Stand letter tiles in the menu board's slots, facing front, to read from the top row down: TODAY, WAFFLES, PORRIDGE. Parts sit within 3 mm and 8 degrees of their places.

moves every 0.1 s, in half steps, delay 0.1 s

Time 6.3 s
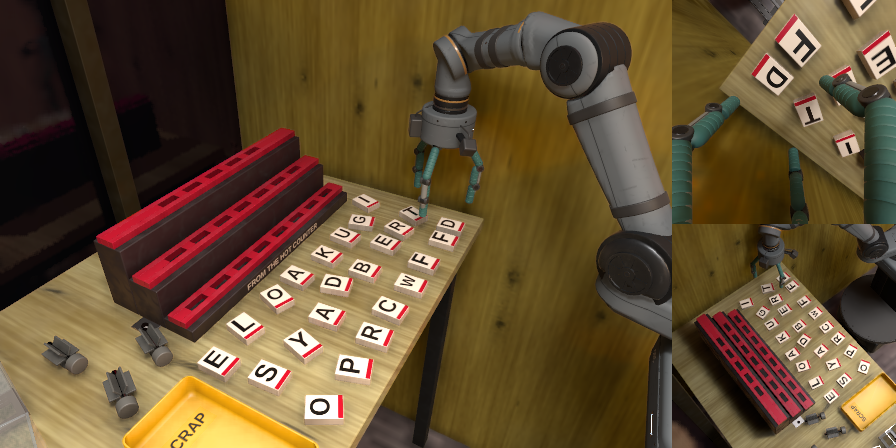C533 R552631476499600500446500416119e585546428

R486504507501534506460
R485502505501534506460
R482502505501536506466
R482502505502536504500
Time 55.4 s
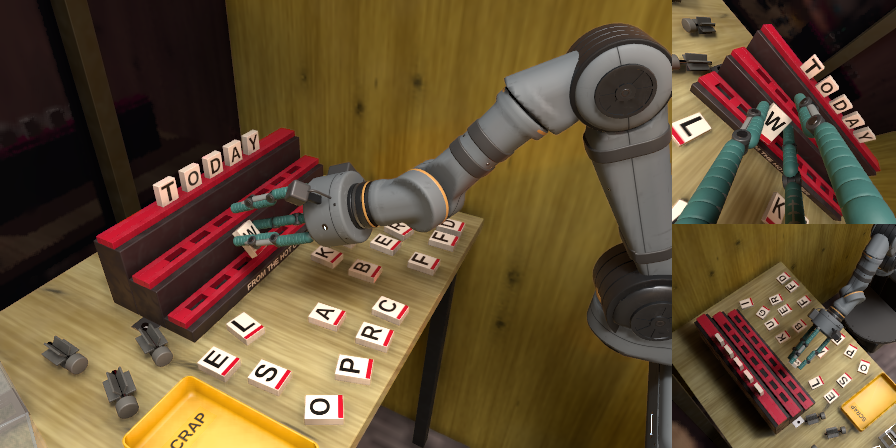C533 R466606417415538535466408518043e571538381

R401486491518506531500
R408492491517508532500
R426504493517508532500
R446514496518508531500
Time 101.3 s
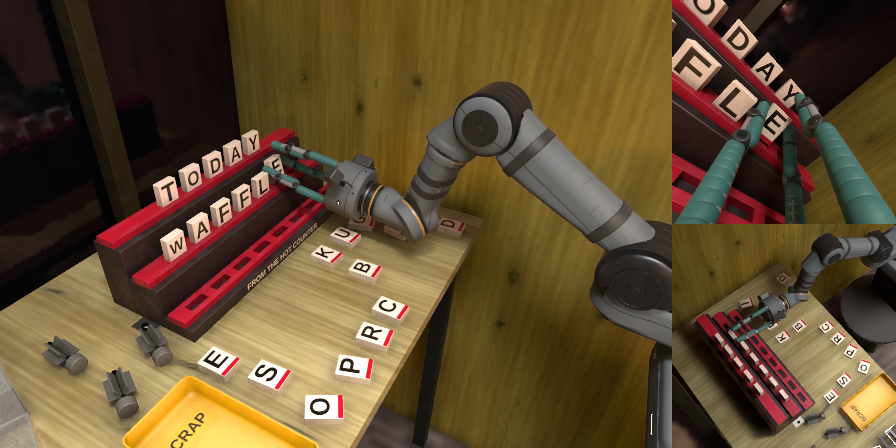C533 R472608477414486549512401493043e556566424

R509514494
R508510495
hold
hold
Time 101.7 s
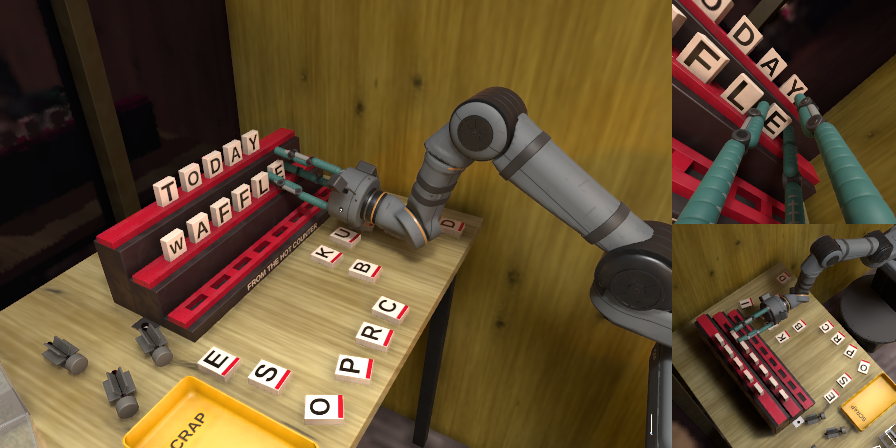C533 R473611476414485549513401493043e555568425

R502504501499500497506
hold
hold
hold
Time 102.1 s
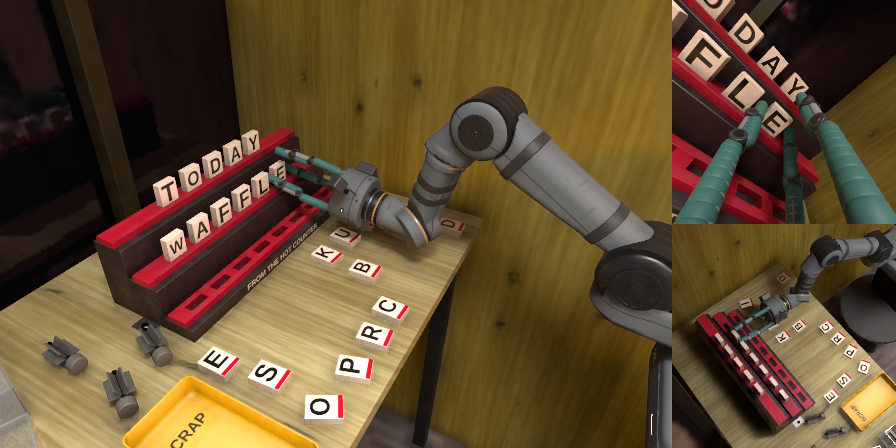C533 R473611476414486549512401493050e555568425

R501498498498500499500
R514492493493500488500
R529484481488498478500
R534476465487494473500
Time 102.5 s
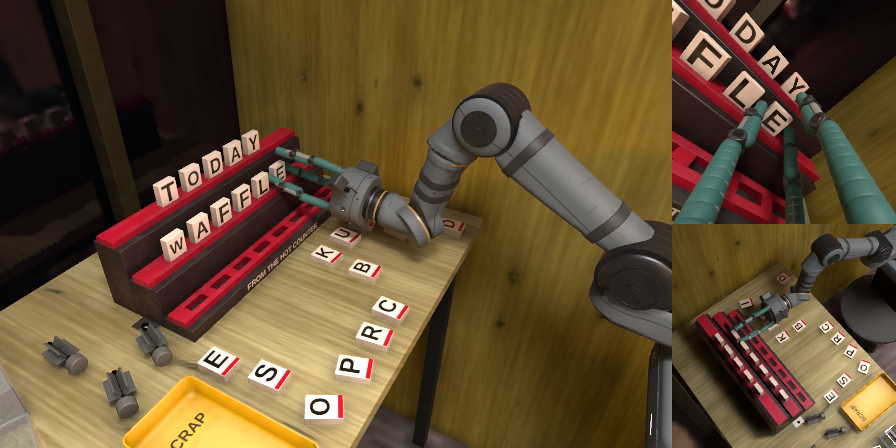C533 R474611476414490549509400495049e557564424

R528480452486490470500
R520490427486488470500
R511500405486486470500
R499506395485486471500
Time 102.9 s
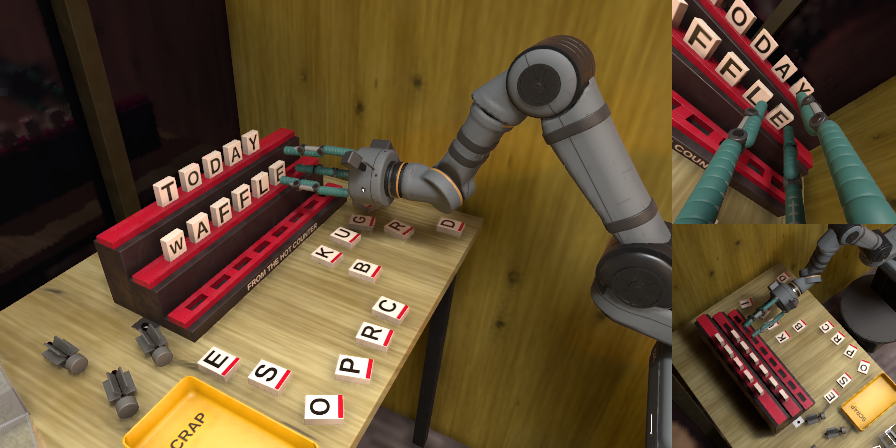C533 R481607465411514543487401506049e571546413

R494512394486488474500
R493516396484488473500
R493516396484488473500
R491518395483490475500
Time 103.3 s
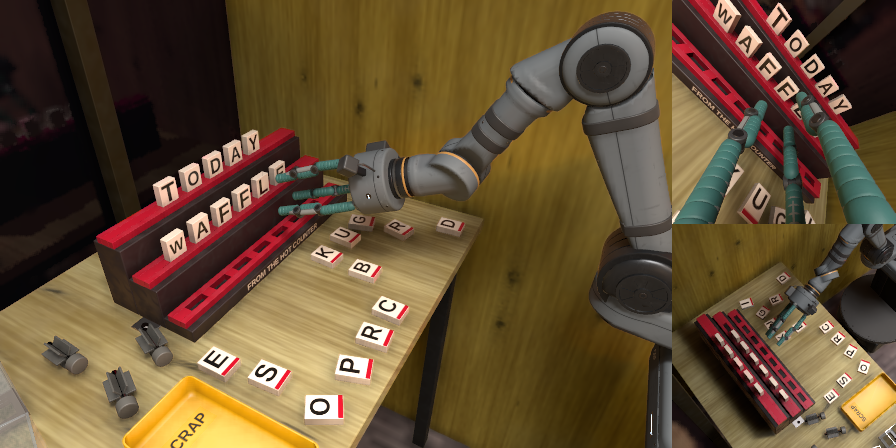C533 R480609441413537532466407514049e579537399

R490522396483492475500
R489524398484494473500
R489524398484496473500
R489526395484498473500
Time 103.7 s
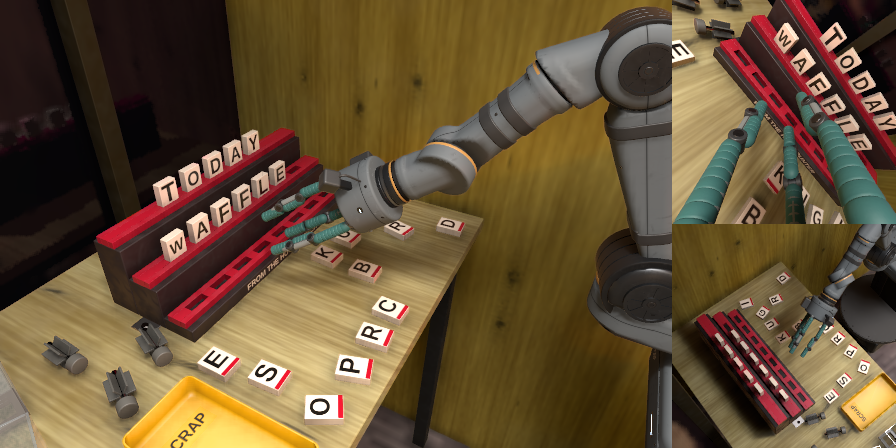C533 R478613418420556521448418523049e581535389

R489528398486500474500
R490532401488502474500e464506449
R490534401491504470500e455512448
R490536408493506470500
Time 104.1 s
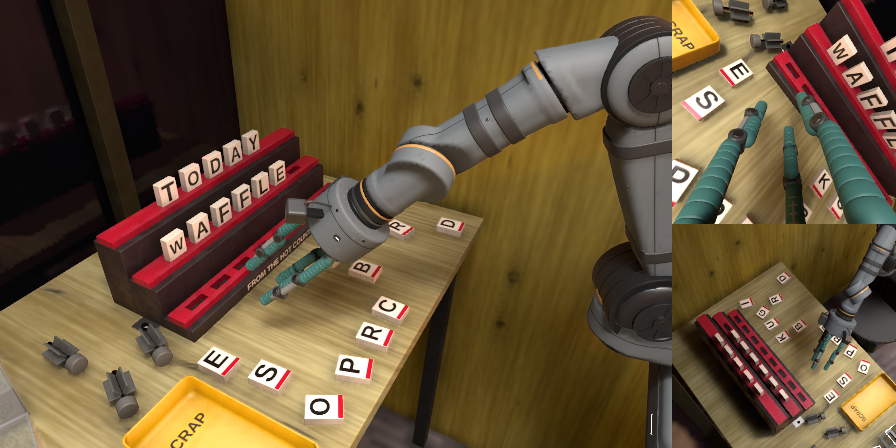C533 R476618398431571514434431530049e575536377

R489540413494508468500
R492540431495508466500
R492538452498508466500
R496528473500508474500
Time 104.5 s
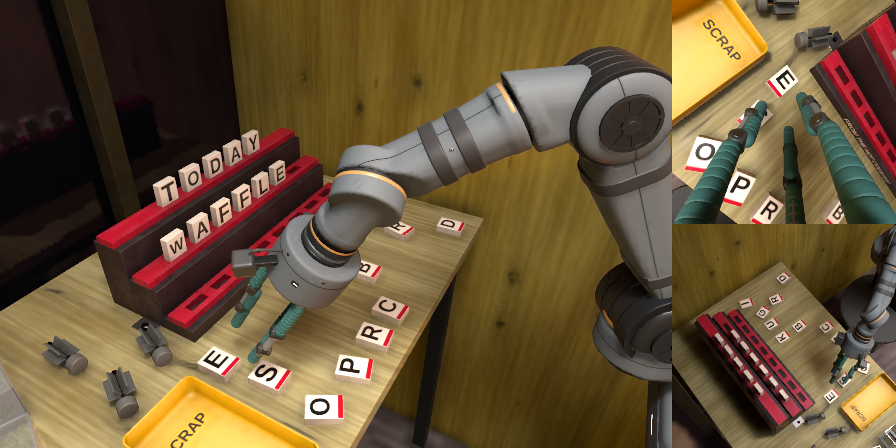C533 R473627377454588513420453537049e562541367

R498518489500506481500
R501506498499502490500
R500502500499500497500
hold
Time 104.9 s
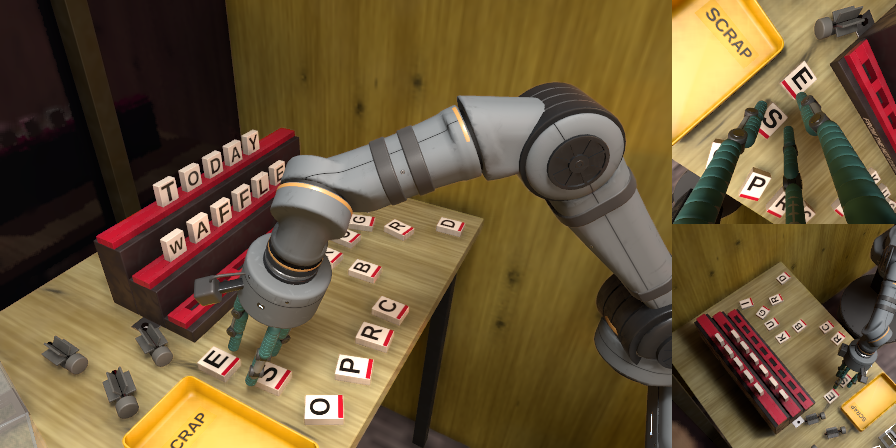C533 R472632373469594514415466540049e552547364

hold
R500514500500500500505
R499526502
R499524502
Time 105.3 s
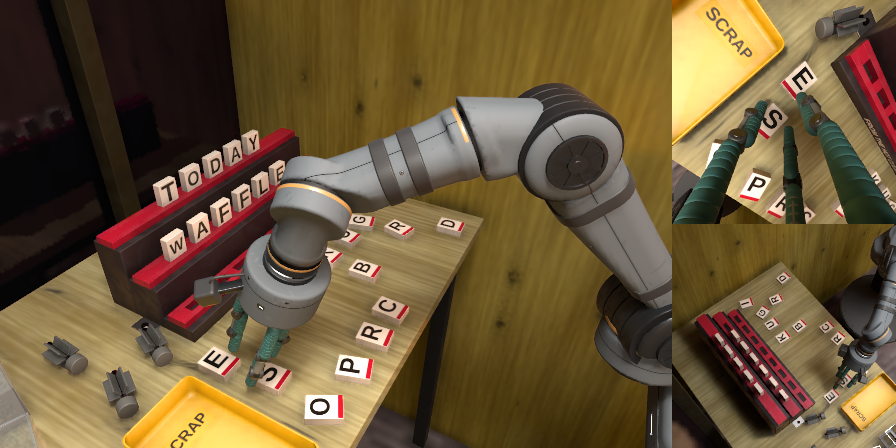C533 R472633373469594514415466540050e552548363

R500516500
hold
R500502500
hold
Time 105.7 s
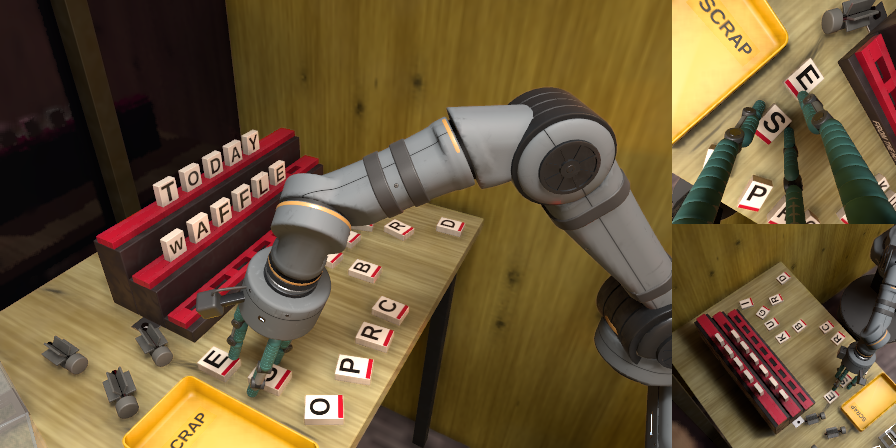C533 R472637373469594514415466540054e551548363

hold
R500500500500502500487
hold
hold
hold
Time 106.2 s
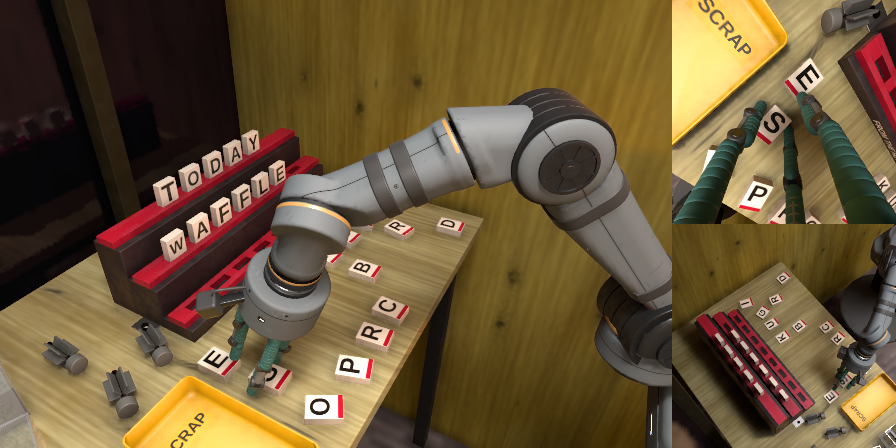C533 R472637373469594515416466541048e551548363

R500496500501498503500
R502478501502498511500
R504454505501498520500
R507428519503498525500
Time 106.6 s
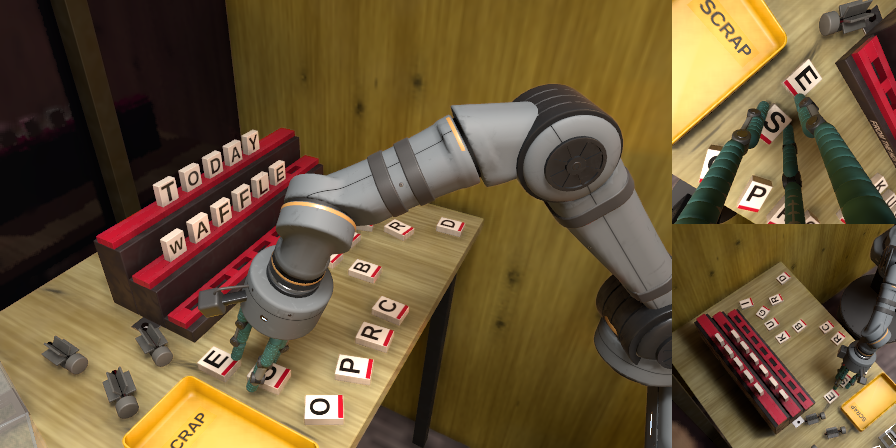C533 R472635374465593515417462540043e553546363

R507414538504498527500
R507414556505496525500
R506420568507496523500
R507430578508498521500
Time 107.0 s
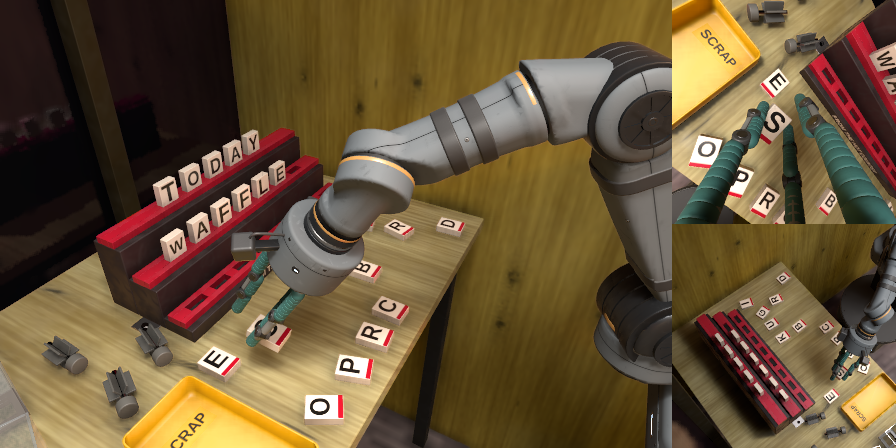C533 R473617381447583517425445537043e568538367

R507438583509500523500
R508446588509500523500
R508452591510500521500
R508456595511502519500
